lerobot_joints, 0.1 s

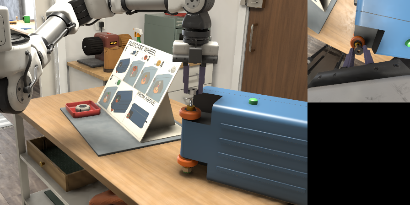R joints -40 113 79 105 66 94 -115, 677 -139 246, 1 0 -100, 72 -69 1, 26. Torso joints 687. Camera 17 -795 519, 59 74 -32, 78 -62 2
{"j1.pos": -39.6, "j2.pos": 112.5, "j3.pos": 79.2, "j4.pos": 105.4, "j5.pos": 65.7, "j6.pos": 93.5, "j7.pos": -114.9, "grip.pos": 23, "t1.pos": 686.9}

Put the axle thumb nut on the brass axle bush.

{"j1.pos": -40.1, "j2.pos": 112.1, "j3.pos": 79.6, "j4.pos": 106.7, "j5.pos": 66.0, "j6.pos": 92.8, "j7.pos": -115.5, "grip.pos": 0, "t1.pos": 686.9}
